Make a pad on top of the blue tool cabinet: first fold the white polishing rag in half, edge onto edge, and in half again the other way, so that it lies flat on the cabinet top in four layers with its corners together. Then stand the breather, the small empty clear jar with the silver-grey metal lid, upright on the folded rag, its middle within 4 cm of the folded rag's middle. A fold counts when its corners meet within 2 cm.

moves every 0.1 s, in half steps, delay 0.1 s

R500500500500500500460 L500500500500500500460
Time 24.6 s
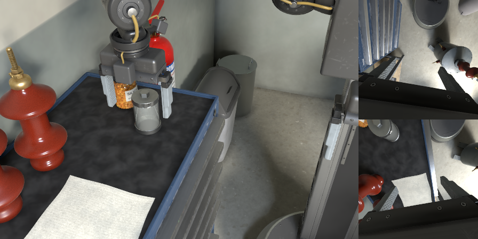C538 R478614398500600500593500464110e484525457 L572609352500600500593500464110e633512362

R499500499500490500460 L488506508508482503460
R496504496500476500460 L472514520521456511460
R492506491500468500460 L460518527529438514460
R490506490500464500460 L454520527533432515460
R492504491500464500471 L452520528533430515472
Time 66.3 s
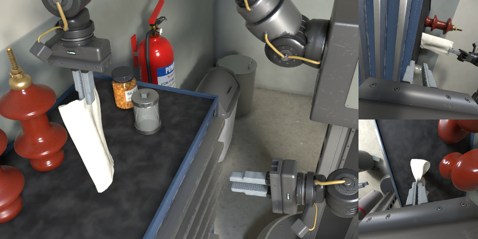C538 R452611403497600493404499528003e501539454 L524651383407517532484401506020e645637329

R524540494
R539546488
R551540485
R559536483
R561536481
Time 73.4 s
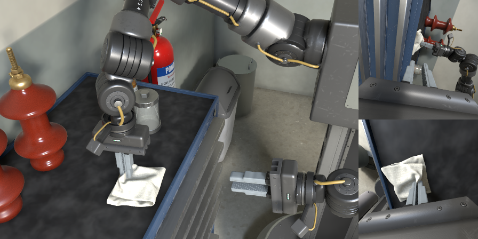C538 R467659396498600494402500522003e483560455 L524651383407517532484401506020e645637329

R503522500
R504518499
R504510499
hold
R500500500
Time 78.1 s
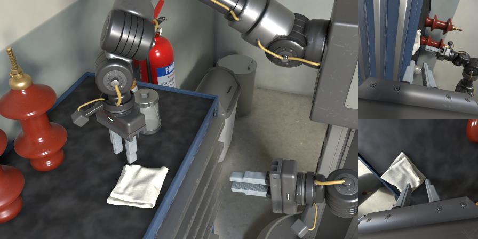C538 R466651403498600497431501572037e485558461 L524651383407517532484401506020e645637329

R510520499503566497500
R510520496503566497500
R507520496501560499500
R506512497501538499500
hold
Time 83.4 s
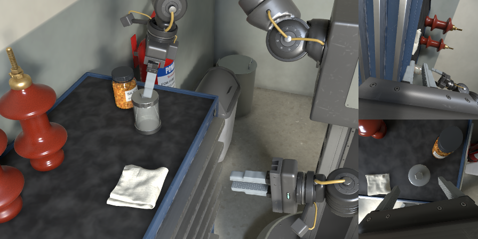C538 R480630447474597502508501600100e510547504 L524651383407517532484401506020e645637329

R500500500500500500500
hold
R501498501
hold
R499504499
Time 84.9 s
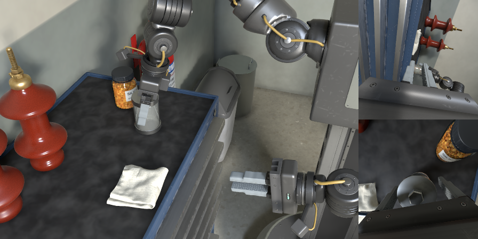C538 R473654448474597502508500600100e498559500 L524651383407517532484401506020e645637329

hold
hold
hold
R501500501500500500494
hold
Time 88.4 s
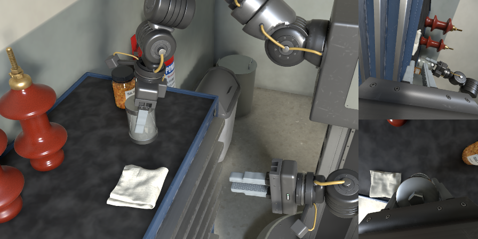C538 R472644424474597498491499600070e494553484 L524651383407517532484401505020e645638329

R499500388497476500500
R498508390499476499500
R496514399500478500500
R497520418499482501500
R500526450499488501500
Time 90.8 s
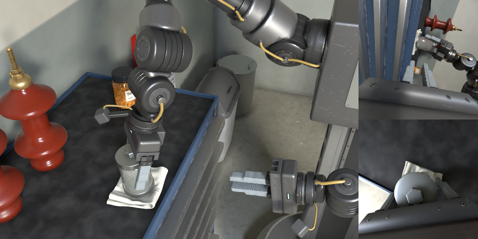C538 R472654393475596492468500595092e488553450 L524651383407517532484401506020e645637330

hold
hold
hold
hold
hold
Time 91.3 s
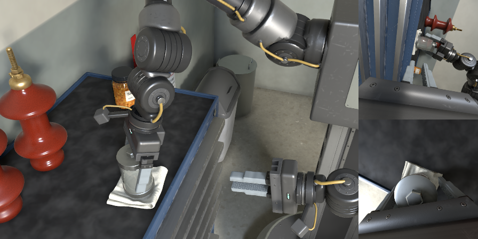C538 R472654393475597492467500595100e488553450 L524651383407517532484401506020e645637330

R503494500
R507472502
R515444505
R521424508
R525416509
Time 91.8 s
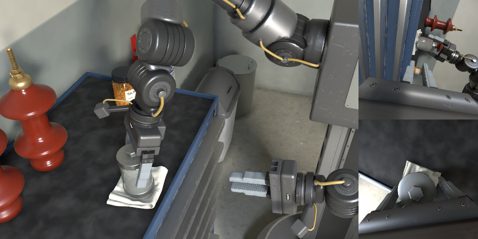C538 R473648393475597492467500595100e490550452 L524651383407517532484401505020e645637330

R532416514e524474540
R540418523e523478545
R550426533
R558436539
R555450536
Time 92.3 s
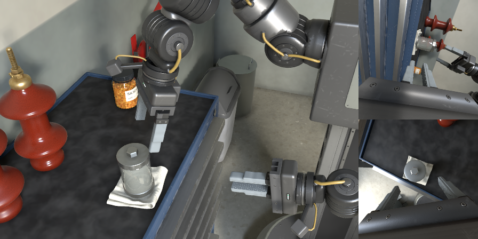C538 R482627398475596491467500595100e498542463 L524651383407517532484401506020e645637329

R546464528
R524482516
hold
R500500500
hold
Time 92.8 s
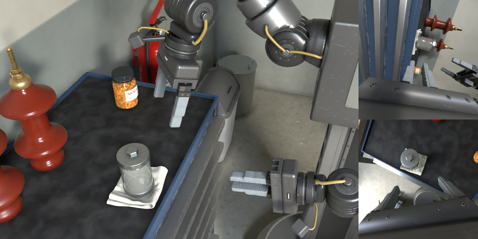C538 R491619404475596491467500595100e504537470 L524651383407517532484401506020e645637329

hold
hold
hold
hold
hold
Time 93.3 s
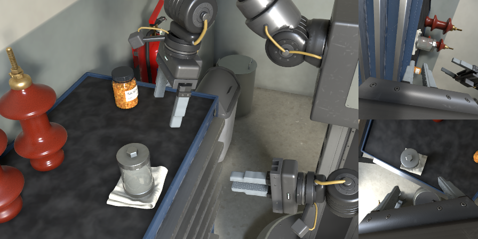C538 R491619404475597492467500595100e504537470 L524651383407517532484401506020e645637329

R500500500
hold
hold
hold
hold
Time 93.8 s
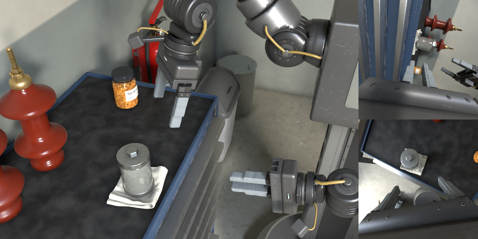C538 R491619404475597492467500595100e504537470 L524651383407517532484401506020e645637329

hold
hold
hold
hold
hold
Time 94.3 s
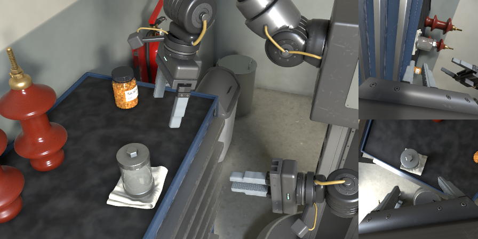C538 R491619404475597492467500595100e504537470 L524651383407517532484401506020e645637329

done
